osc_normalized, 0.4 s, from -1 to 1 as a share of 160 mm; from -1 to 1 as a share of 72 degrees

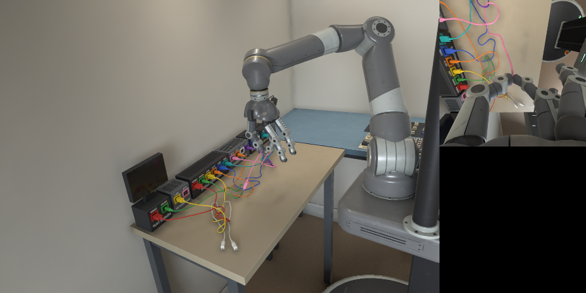R 431 114 197, 0 0 -100, -100 1 0, 0, tips 0 -10 176, 30 94 176, 0 7 178, -30 95 176. Base. Camera -143 940 653, 63 -67 -40, -76 -64 -13

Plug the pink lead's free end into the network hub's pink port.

[-0.282, 0.007, -0.183, -0.002, -0.006, 0.038, 1.00, 0.000, 0.000, 0.000, 0.000, 0.000, 0.000, 0.000, 0.000, 0.000, 0.000, 0.000, 0.000, 0.000, 0.000, 0.000]
